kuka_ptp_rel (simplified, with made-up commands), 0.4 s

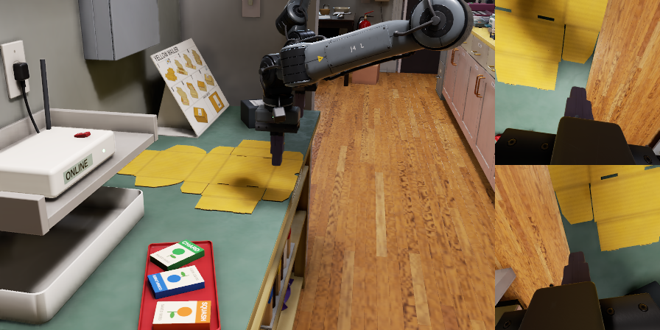R joints 45 43 -109 102 -43 -40 48, 239 -208 919, 0 -1 -100, 100 -1 0, 0. L joints -25 15 -12 103 -31 -74 -43, 241 201 918, 0 0 -100, -100 0 0, 0. Torso joints 718. Base. Camera 61 1354 1350, 20 -91 -36, -98 -21 0

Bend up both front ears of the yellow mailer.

R: PTP_REL {A1 0.17, A2 0.38, A3 -0.03, A4 0.11, A5 -0.01, A6 0.09, A7 -0.19}
R: GRIP(0.5)
L: PTP_REL {A1 0.28, A2 -0.08, A3 -0.44, A4 -0.18, A5 0.26, A6 0.00, A7 0.08}
SET_base({forward -0.8, left 2.6, turn_left 0.01})
